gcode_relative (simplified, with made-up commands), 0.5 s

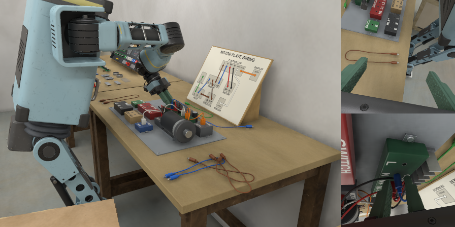R 437 -46 53, 33 -59 -74, 87 49 0, 22. L 212 380 251, 0 -70 -71, -100 -1 1, 99. Base. Camera -190 -1262 518, 43 83 -35, 89 -46 0

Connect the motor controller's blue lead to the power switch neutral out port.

T1 G91 G1 X7.0 Y-8.5 Z87.4 A6.1 B3.3 C-8.3 S32.5
